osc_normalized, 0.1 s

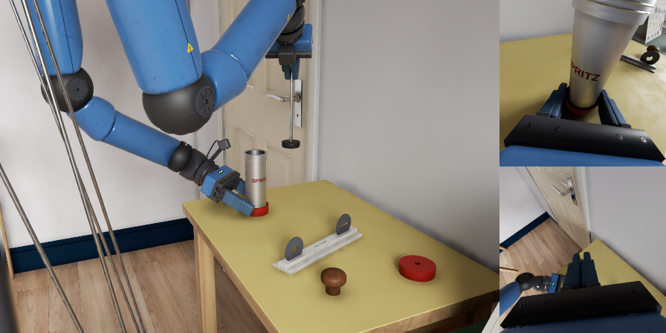R 538 89 324, 47 56 -68, 76 -65 0, 7. L 453 116 20, 53 -73 -42, -81 -59 0, 59. Camera -35 -749 421, 46 84 -30, 87 -49 -2

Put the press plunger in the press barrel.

[-0.129, 0.033, 0.064, -0.002, -0.009, 0.062, 0.99, 0.000, 0.000, 0.000, 0.000, 0.000, 0.000, 0.09]
